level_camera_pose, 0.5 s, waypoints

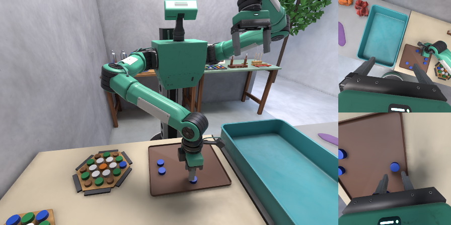R 72 480 392, 0 100 1, 15 1 -99, 38. L 289 83 576, 13 92 -36, -96 3 -27, 110. Base. Camera 1313, 0 50 87, 100 1 0
R518620348500600501515501401038 L572521394513592464404503473110 B500500500

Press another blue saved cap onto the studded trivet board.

R521623347500600500515500401038
